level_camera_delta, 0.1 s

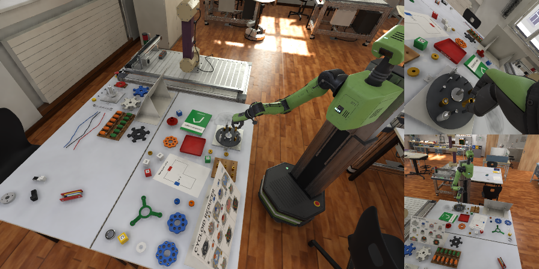R 266 962 947, 3 99 9, -96 1 28, 3, tips 15 34 124, 16 60 125, 7 45 63, -10 43 55. Base. Camera 1789, 2 74 67, 100 -3 0

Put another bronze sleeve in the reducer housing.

R502507526500512500497t501511497i501490497m500500500r500500500 B500500500
